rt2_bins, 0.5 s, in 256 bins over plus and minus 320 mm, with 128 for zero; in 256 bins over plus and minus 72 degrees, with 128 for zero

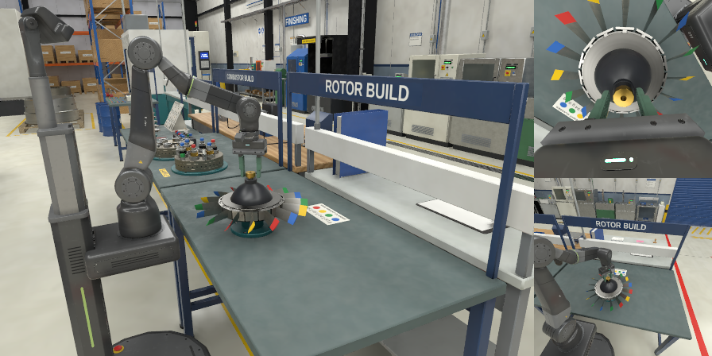R 432 -155 208, -1 0 -100, -78 62 0, 47. Base. Camera -49 -1368 593, 39 87 -29, 91 -42 -3

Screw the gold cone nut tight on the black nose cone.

0 128 128 128 128 128 232 146 128 128 128
